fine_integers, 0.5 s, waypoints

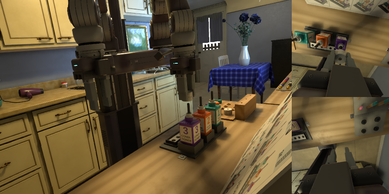R 285 -375 228, -1 1 -100, 1 -100 -1, 30. L 389 -120 199, 0 1 -100, 2 -100 -1, 36. Base. Camera 715 -634 347, -69 69 -23, 72 68 -11
28483,-37473,22823,-31347,-230,110,3007,38938,-11966,19869,-31286,-265,-49,3557,0,0,0

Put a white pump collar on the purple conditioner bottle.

28492,-37392,22844,-31352,-229,110,3007,39042,-12169,17243,-31432,-261,-46,3162,5,-4,-3
